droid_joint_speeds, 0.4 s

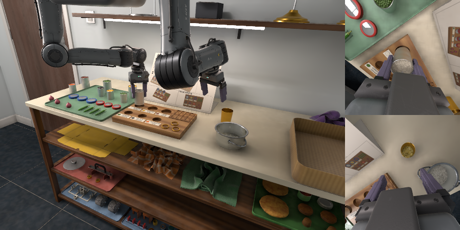R joints -30 13 14 124 -43 -74 64, 315 -337 958, 32 -13 -94, -39 -92 0, 94. L joints -8 8 -42 103 27 -91 63, 302 63 889, 0 0 -100, 74 -67 0, 52. Torso joints 617. Base. Camera -593 -548 1289, 82 38 -43, 43 -90 3

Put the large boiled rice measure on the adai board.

[0.00, 0.00, 0.00, 0.00, 0.00, 0.00, 0.00, 0.00, -0.02, -0.04, 0.04, -0.08, -0.01, 0.08, -0.03, 0.56, 0.000, 0.000, 0.000, 0.000]
